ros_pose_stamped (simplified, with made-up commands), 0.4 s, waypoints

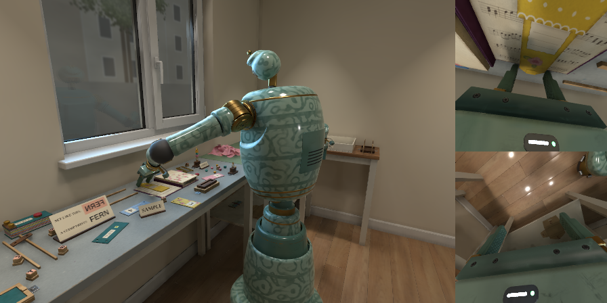R 165 -676 792, 0 0 -100, 0 100 0, 110. L 561 433 797, 56 18 -81, -30 95 0, 52. Base. Camera -633 942 1268, 71 -66 -24, -68 -73 0
right_pose: {position: {x: 0.1653, y: -0.6756, z: 0.7921}, orientation: {x: 0.001, y: -1.000, z: -0.001, w: 0.000}}
right_gripper: {position: 0.1100}
left_pose: {position: {x: 0.5612, y: 0.4329, z: 0.7966}, orientation: {x: -0.145, y: 0.940, z: 0.047, w: 0.306}}
left_gripper: {position: 0.0523}
base: {forward: 0.0000, left: 0.0000, turn_left: 0.000}

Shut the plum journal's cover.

right_pose: {position: {x: 0.1653, y: -0.6757, z: 0.7921}, orientation: {x: 0.001, y: -1.000, z: -0.001, w: 0.000}}
left_pose: {position: {x: 0.5646, y: 0.4362, z: 0.8227}, orientation: {x: -0.144, y: 0.942, z: 0.041, w: 0.299}}
base: {forward: -0.0001, left: 0.0002, turn_left: 0.000}
